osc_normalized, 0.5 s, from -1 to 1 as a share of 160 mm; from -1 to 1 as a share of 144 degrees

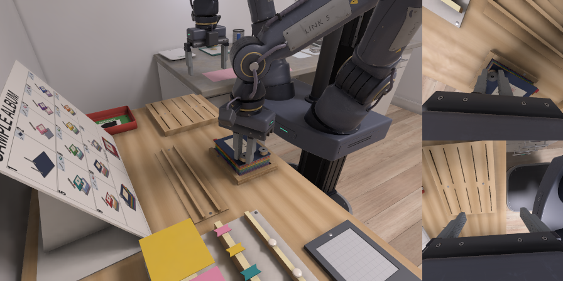R 374 -120 167, 0 0 -100, -100 -1 0, 110. L 451 212 63, -1 0 -100, 44 -90 -1, 20. Base. Camera 722 581 413, -37 -74 -56, -89 46 -2

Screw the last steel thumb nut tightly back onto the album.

[0.000, 0.000, 0.000, 0.000, 0.000, 0.000, -1.00, -0.004, -0.001, 0.001, -0.001, -0.001, -0.213, 0.41, 0.000, 0.000, 0.000]
